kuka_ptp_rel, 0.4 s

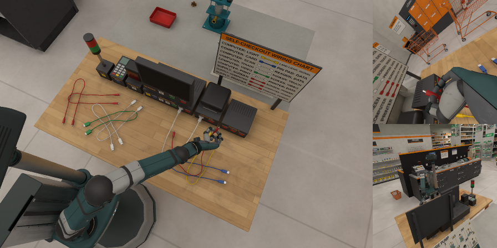R joints -57 36 93 -13 106, 441 647 1035, -6 98 -20, 89 -4 -46, 1, tips 19 34 107, 19 54 108, 6 46 62. Torso joints 570. Base. Camera 463 260 2088, -15 31 -94, 91 42 0

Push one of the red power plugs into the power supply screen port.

PTP_REL {A1 1.11, A2 7.12, A3 -10.60, A4 16.80, A5 -10.46}
GRIP(0.0)
SET_thumb({thumb_x 0.0, thumb_y -2.2, thumb_z 0.9})
SET_index({index_x 0.0, index_y 1.6, index_z 1.5})
